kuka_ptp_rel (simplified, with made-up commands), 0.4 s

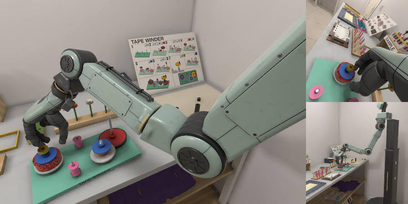R joints -45 20 92 22 -82 -35, 432 486 95, 0 0 -100, 12 99 0, 34, tips 19 31 148, 31 86 151, 8 81 150, -13 48 79. Torso joints 737. Base. Camera -12 271 483, 82 -18 -54, -21 -98 0

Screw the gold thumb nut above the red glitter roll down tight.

PTP_REL {A1 0.29, A2 -3.70, A3 5.18, A4 0.32, A5 -1.46, A6 0.07}
GRIP(29.5)
SET_index({index_x 0.6, index_y -3.1, index_z 0.2})
